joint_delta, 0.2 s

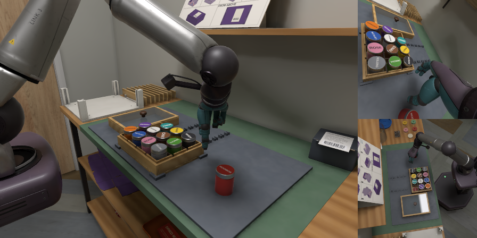R joints 1 38 -48 98 -111 -74 59, 494 -171 123, -1 0 -100, 71 71 -1, 68, tips 15 5 125, 24 89 126, 6 88 125, -10 40 66, -22 39 60. Torso joints 604. Base. Camera 93 -549 394, 59 72 -37, 77 -64 -1

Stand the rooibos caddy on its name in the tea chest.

R612560505418499431457501t500500500i500501500m500500500r500500500l500500499 B500500500
